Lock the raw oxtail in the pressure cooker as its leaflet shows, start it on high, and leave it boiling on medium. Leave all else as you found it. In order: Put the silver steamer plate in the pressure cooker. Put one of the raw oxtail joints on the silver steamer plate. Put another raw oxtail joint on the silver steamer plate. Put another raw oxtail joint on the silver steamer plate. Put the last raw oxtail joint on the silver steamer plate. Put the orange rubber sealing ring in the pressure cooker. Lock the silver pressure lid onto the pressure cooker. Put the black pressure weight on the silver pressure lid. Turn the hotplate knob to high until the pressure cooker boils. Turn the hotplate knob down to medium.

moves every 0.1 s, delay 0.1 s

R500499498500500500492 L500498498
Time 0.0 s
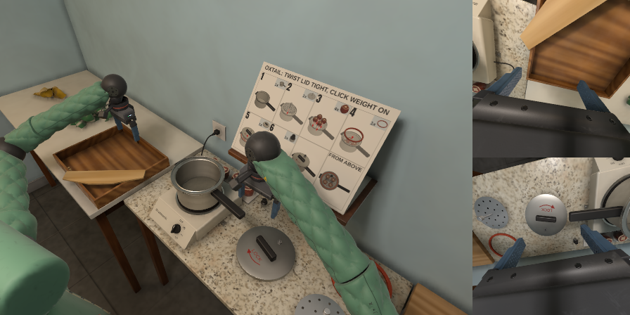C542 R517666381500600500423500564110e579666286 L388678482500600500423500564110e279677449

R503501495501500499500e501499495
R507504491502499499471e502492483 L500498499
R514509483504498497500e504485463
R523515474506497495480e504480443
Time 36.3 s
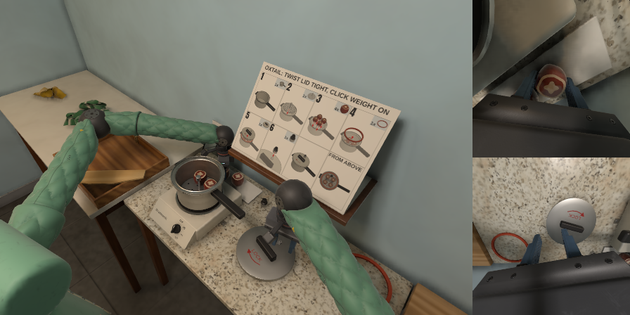C542 R536685358500600500413500549040e581662245 L487729477500600500499500600054e362657469

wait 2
L498492501
L498483504
L497468508
L496456511e503486497
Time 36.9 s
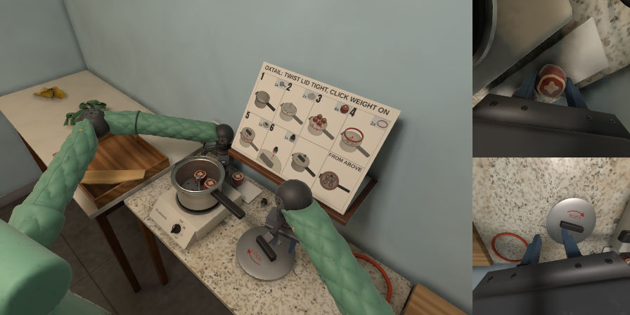C542 R536685358500600500413500549040e581662245 L487727478500600500499500600053e361656469

L494448510500501500500e502481496
L493447506e502482496
L491448500e499483496
L489448495e497482495
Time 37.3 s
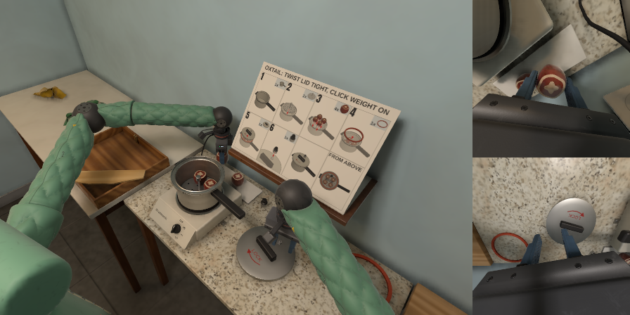C542 R536685358500600500413500549040e581662245 L485707482500600500500500600053e359648467

L486449490e495482495
L484452485e493483495
L482458479e490486496
L480466474e489488496
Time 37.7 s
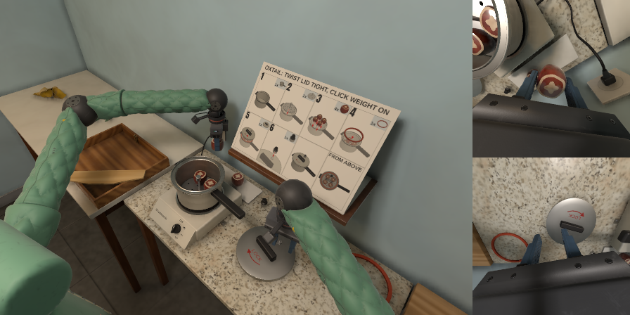C542 R536685358500600500413500549040e581662245 L480687478500600501500499600053e354639465

L479474469500501500500
L477480464
L475489462
L474495460e483498498
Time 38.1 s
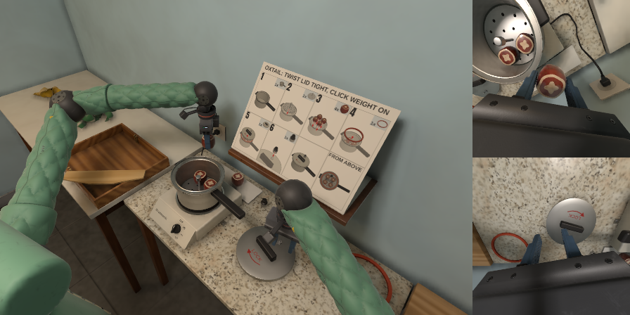C542 R536685358500600500413500549040e581662245 L472676465500600501501499600053e345635463

L473501458e482499498
L473505458e483502499
L472510458e483506500
L474513462e486507500
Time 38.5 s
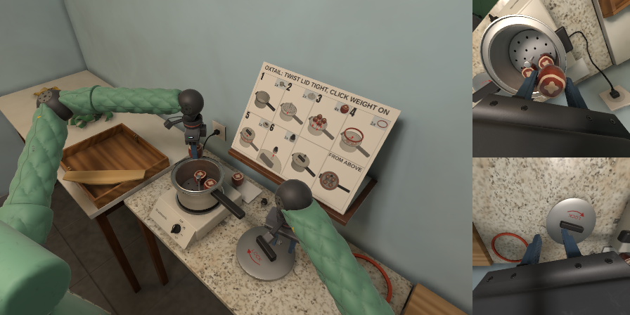C542 R536685358500600500413500549040e581662245 L461676448500600501501499600053e336634462

L480512470e490507501
L487507482499501500500e496505501
L493503491e500503501
hold
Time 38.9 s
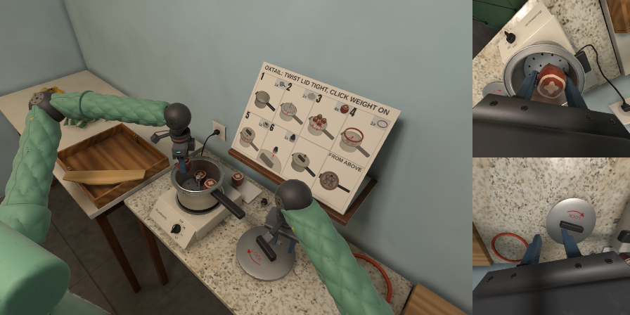C542 R536684358500600500413500549040e581662245 L453680436500600501501499600053e330635462

hold
hold
hold
L499504499
L499510499
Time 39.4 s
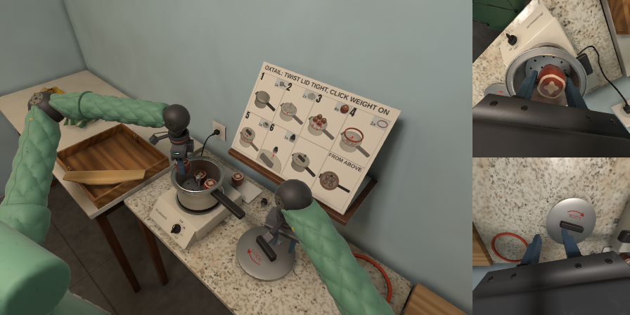C542 R536685358500600500413500549040e581662245 L452681435500600500502500600053e329635461

L499521499
L499529499
L499536500e504516506
L499537500e505514505
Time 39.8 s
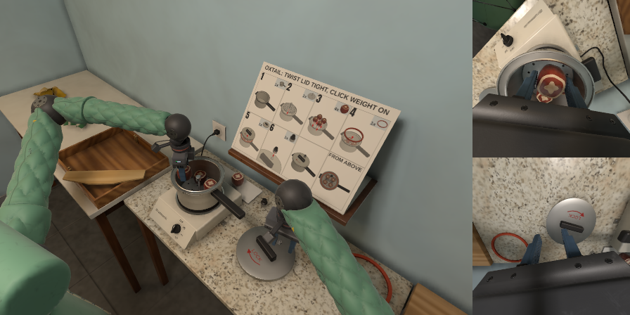C542 R536685358500600500413500549040e581662245 L453691435500600500502500600053e329639463

L499532499
L499526499
L499519500
L498513500
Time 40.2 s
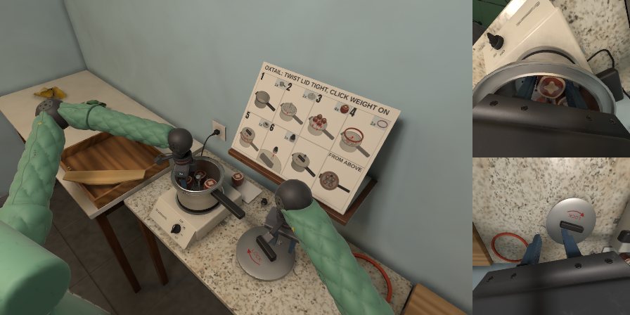C542 R536685358500600500413500549040e581662245 L453705435500600500502500600053e330644464

L498508499
L499504499500500500513
L500501500
hold
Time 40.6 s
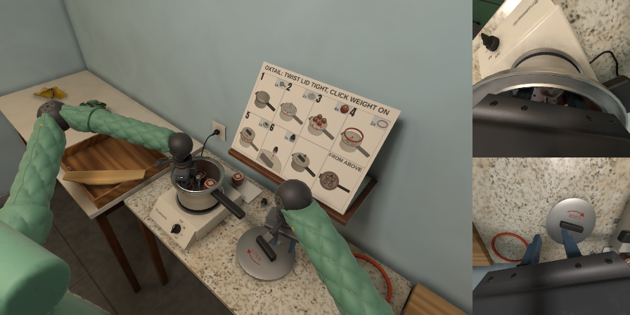C542 R536685358500600500413500549040e581662245 L452708435500600500502500600054e330647465

hold
hold
hold
L499493499
L499485499
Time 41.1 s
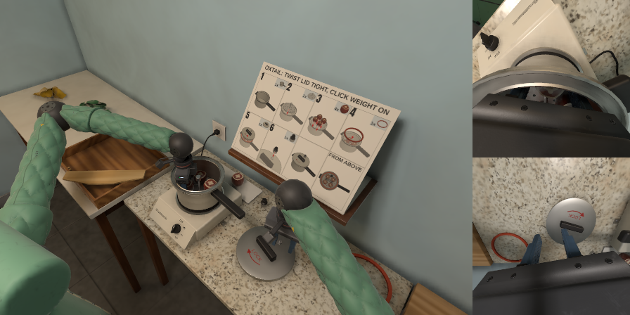C542 R536685358500600500413500549040e581662245 L453708435500600500502500600066e330647465

L499472499e503488497
L499462499e503484496
L503457501500501499500e506484496
L510458503500503498506e510487498
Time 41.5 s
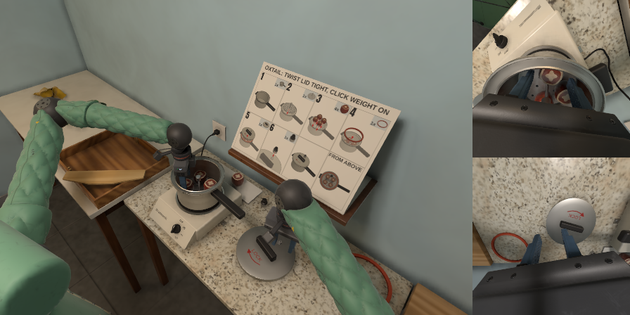C542 R536685358500600500413500549040e581662245 L453696435500600500502500600066e329642464

L523463506499508496500e518491500
L535470510499511493510e525495502
L542476515499513492500e529500504
L544481520498514491500e531504505
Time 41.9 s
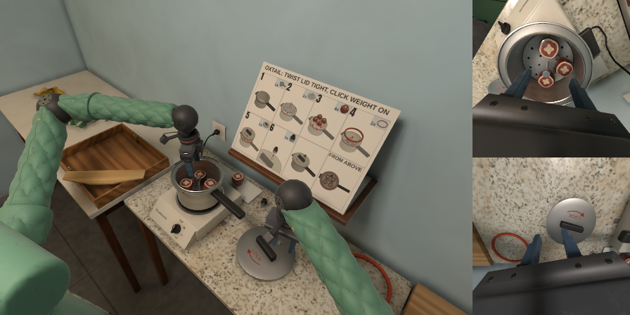C542 R536685358500600500413500549040e581662245 L464682439508600499514500599076e335637463

L543488525498514491500e530510506
L542493529498513491500e530512506
L539499533498511493500e530515506
L538504536498510493503e531515505
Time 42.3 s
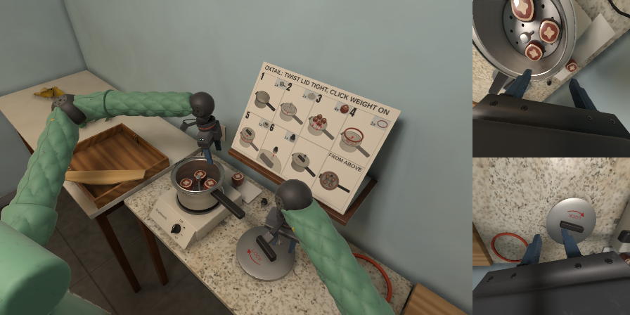C542 R536685358500600500413500549040e581662245 L483677450518598493533501594076e346639465

L534510536499509494500
L531515534499508494500
L523523526499506495500
L515532520499504496500e516523505
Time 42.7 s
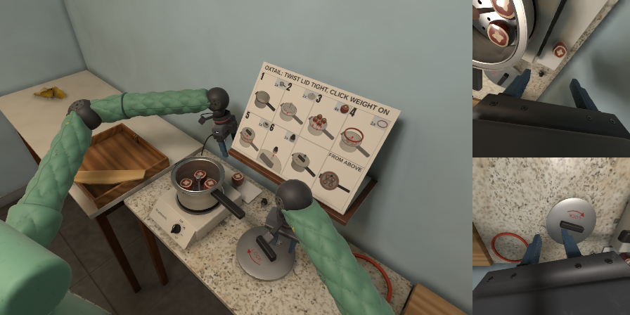C542 R536685358500600500413500549040e581662245 L497683464524596487545501589079e357645467

L507541511500503498500e510524505
L502547505500502498500e505525505
L498549501e502526505
L496547500e500524504
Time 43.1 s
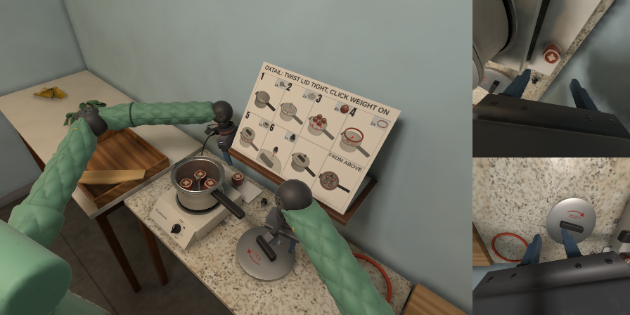C542 R536685358500600500413500549040e581662245 L500701469527595485549500587079e359654469

L496537499
L497524500
L498509499
L499502499
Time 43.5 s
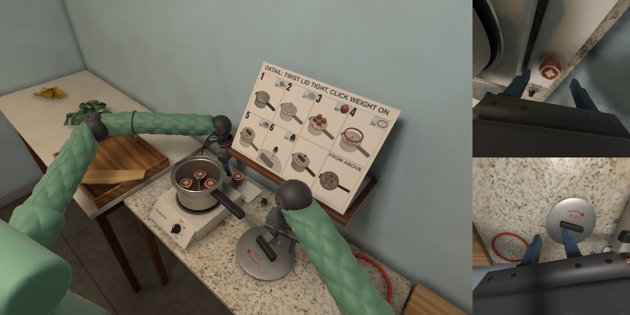C542 R536685358500600500413500549040e581662245 L500715469527595485549500587079e358661470

hold
hold
L501499499
L503501499
L506503498
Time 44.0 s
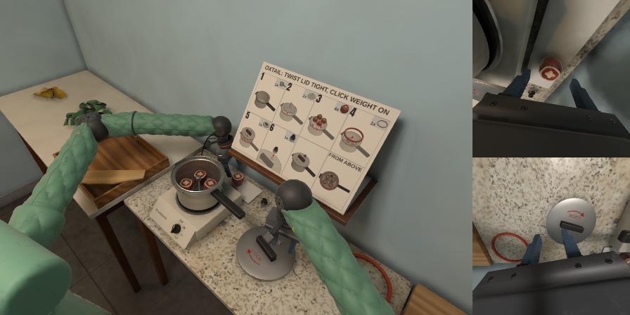C542 R536685358500600500413500549040e581662245 L500715468527595485549500587079e358662470

L507506497
L507512496
L505517496
L502522496e510513501
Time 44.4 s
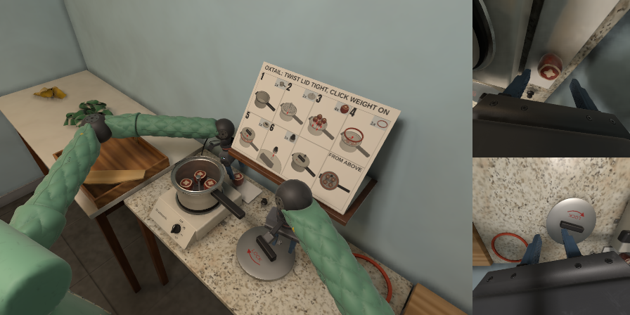C542 R536685358500600500413500549040e581662245 L503718467527595485549500587079e361664470

L499523497e507512501
L498517498e506511501
L498511498e506508500
hold
